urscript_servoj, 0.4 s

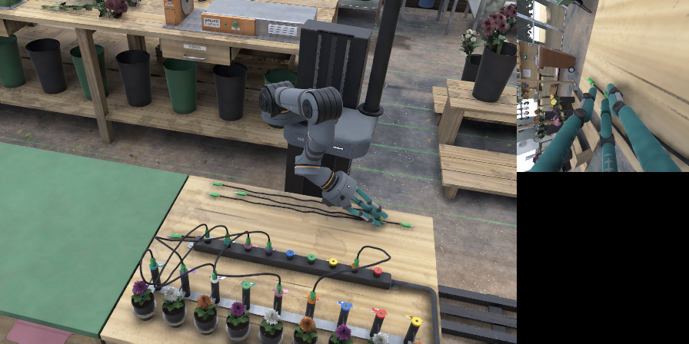R joints 43 -87 58 140 110 79 -8, 295 290 830, -14 81 -57, 90 -14 -42, 26. Torso joints 730. Base. Camera 1415 286 1861, -73 -27 -63, -36 93 2
servoj([0.7492, -1.5199, 1.0105, 2.4419, 1.9208, 1.3731, -0.1347])
rq_move(203)
set_torso([0.730])
set_base([0.000, 0.000, 0.0000])

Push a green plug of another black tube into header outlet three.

servoj([0.7245, -1.4513, 1.0066, 2.4016, 1.8849, 1.3255, -0.0899])
set_base([0.000, 0.000, 0.0001])
